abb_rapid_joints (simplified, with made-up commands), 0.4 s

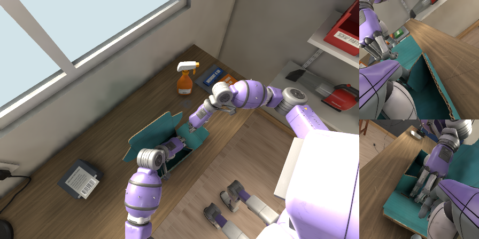R joints 100 41 -68 98 97 -66 -38, 509 -55 850, 0 5 -100, 6 100 5, 20, tips 16 17 107, 18 60 108, 6 43 75, -10 40 67. L joints 88 45 -58 102 90 -69 -40, 491 90 815, 1 -3 -100, -8 100 -3, 96, tips 15 10 123, 20 -97 126, 4 -107 125, -13 -107 122. Torso joints 328. Base. Camera 359 191 1577, 30 -27 -92, -64 -77 1
T_ROB_R: MoveAbsJ [100.0,41.2,-67.7,97.7,97.3,-65.9,-37.9], v10, fine, tool0;
T_ROB_R: g_MoveTo 20.4;
T_ROB_R: Set_thumb [15.8,16.5,106.7];
T_ROB_R: Set_index [18.0,60.4,108.0];
T_ROB_R: Set_middle [6.0,43.3,74.6];
T_ROB_R: Set_ring [-10.1,40.3,66.6];
T_ROB_L: MoveAbsJ [87.6,44.8,-57.5,102.2,90.5,-69.3,-39.8], v10, fine, tool0;
T_ROB_L: g_MoveTo 96.0;
T_ROB_L: Set_thumb [15.4,10.1,122.7];
T_ROB_L: Set_index [20.5,-96.5,126.0];
T_ROB_L: Set_middle [4.0,-106.6,125.4];
T_ROB_L: Set_ring [-12.5,-106.7,121.6];
Set_torso [328.2];
Set_base [0.0,0.0,0.0];

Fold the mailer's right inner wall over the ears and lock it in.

T_ROB_R: MoveAbsJ [99.7,40.4,-68.3,97.0,96.3,-66.0,-37.8], v30, fine, tool0;
T_ROB_R: g_MoveTo 16.4;
T_ROB_R: Set_thumb [15.8,16.5,106.4];
T_ROB_R: Set_index [18.5,52.3,108.1];
T_ROB_R: Set_middle [5.9,42.9,74.3];
T_ROB_R: Set_ring [-9.8,40.4,66.9];
T_ROB_L: MoveAbsJ [87.6,44.1,-58.5,101.4,89.4,-69.8,-39.6], v20, fine, tool0;
T_ROB_L: g_MoveTo 81.4;
T_ROB_L: Set_thumb [14.5,8.0,123.0];
T_ROB_L: Set_index [20.8,-93.0,127.3];
T_ROB_L: Set_middle [3.0,-104.6,125.4];
T_ROB_L: Set_ring [-12.6,-106.4,121.7];
